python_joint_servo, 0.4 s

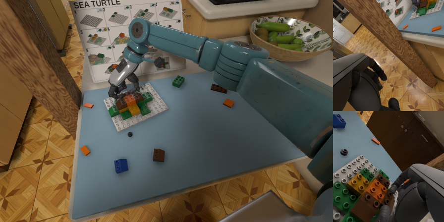R joints 90 16 -75 52 105 -74 -66, 619 -61 51, -1 -2 -100, -11 99 -2, 16, tips 16 25 106, 17 67 108, 7 45 63. L joints 98 101 -83 128 90 -53 3, 430 381 136, 0 0 -100, -91 42 0, 26, tips 16 -18 106, 16 -76 108, 6 -44 74. Torso joints 173. Base. Head -24 52. Camera 196 -31 472, 56 -25 -79, -41 -91 0
right.servo_j([1.574, 0.272, -1.300, 0.905, 1.828, -1.296, -1.158])
right.gripper.move(0.016)
right.move_thumb(0.016, 0.025, 0.106)
right.move_index(0.017, 0.067, 0.108)
right.move_middle(0.007, 0.045, 0.063)
left.servo_j([1.713, 1.766, -1.445, 2.243, 1.565, -0.917, 0.054])
left.gripper.move(0.026)
left.move_thumb(0.016, -0.018, 0.106)
left.move_index(0.016, -0.076, 0.108)
left.move_middle(0.006, -0.044, 0.074)
torso.move(0.173)
base.move(0.000, 0.000, 0.000)
head.move(-0.419, 0.909)

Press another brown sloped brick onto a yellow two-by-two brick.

right.servo_j([1.554, 0.268, -1.306, 0.889, 1.821, -1.290, -1.174])
right.gripper.move(0.001)
right.move_thumb(0.018, 0.042, 0.099)
right.move_index(0.020, 0.048, 0.099)
right.move_middle(0.007, 0.045, 0.062)
left.servo_j([1.714, 1.763, -1.443, 2.241, 1.566, -0.921, 0.055])
left.gripper.move(0.027)
left.move_middle(0.006, -0.043, 0.074)
torso.move(0.172)
